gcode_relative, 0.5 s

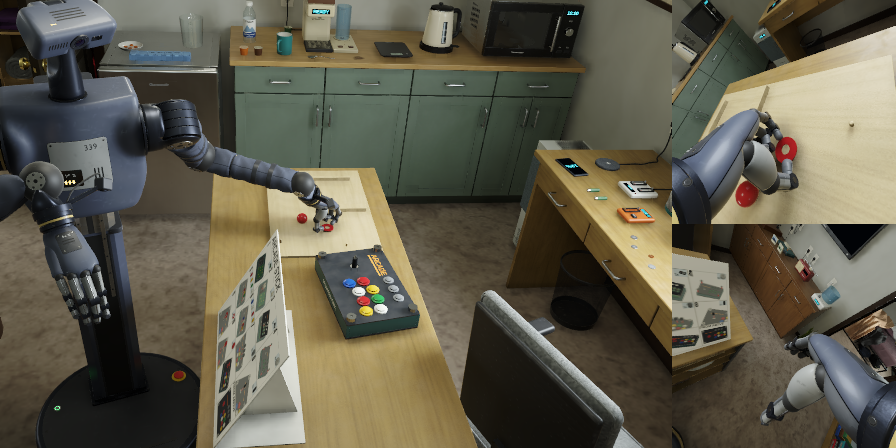R 500 -34 352, 0 0 -100, 97 26 0, 96, tips 15 -12 123, 21 106 124, 4 106 125, -13 107 122, -28 104 102. L -17 686 12, 0 0 -100, 38 -92 0, 19, tips 17 -22 106, 17 -70 107, 6 -43 71, -10 -40 63, -21 -39 56. Base. Camera 1470 -32 1130, -74 38 -55, 41 91 7

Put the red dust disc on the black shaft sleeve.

T2 G91 G1 X4.5 Y-0.1 Z11.8 A0.0 B0.0 C0.0 S4.3
T2 M100 (middle) 0.0 -0.1 -4.2
T2 M100 (ring) 0.2 -0.3 -2.8
T2 M100 (little) -0.4 -1.1 -2.3
